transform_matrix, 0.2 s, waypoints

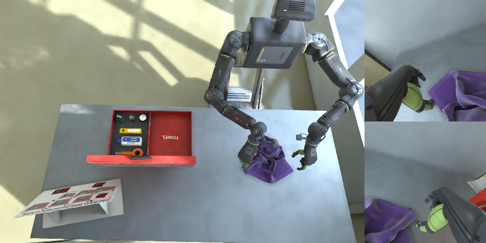R 639 -124 932, 11 15 -98, 84 -54 1, 36, tips 15 12 125, 15 82 125, 7 43 74, -10 40 66, -21 39 59. L 633 140 932, 6 -26 -96, -97 -23 0, 37, tips 15 -11 124, 15 -82 125, 7 -44 74, -10 -40 66, -21 -39 60. Base. Camera 989 -497 2278, -40 1 -92, -2 100 2
right matrix: 0.525 0.845 0.105 0.639 0.830 -0.535 0.155 -0.124 0.187 0.006 -0.982 0.932; gripper: 0.036; thumb: 0.015 0.012 0.125; index: 0.015 0.082 0.125; middle: 0.007 0.043 0.074; ring: -0.010 0.040 0.066; little: -0.021 0.039 0.059
left matrix: 0.225 -0.972 0.062 0.633 -0.936 -0.233 -0.263 0.140 0.270 0.001 -0.963 0.932; gripper: 0.037; thumb: 0.015 -0.011 0.124; index: 0.015 -0.082 0.125; middle: 0.007 -0.044 0.074; ring: -0.010 -0.040 0.066; little: -0.021 -0.039 0.060
base: 0.000 0.000 0.000

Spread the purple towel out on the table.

right matrix: 0.612 0.780 0.133 0.662 0.762 -0.626 0.164 -0.108 0.211 0.001 -0.977 0.918; index: 0.015 0.083 0.125
left matrix: 0.291 -0.952 0.094 0.656 -0.908 -0.306 -0.286 0.129 0.302 -0.002 -0.953 0.918; thumb: 0.014 -0.011 0.124; index: 0.015 -0.083 0.125; little: -0.021 -0.039 0.059
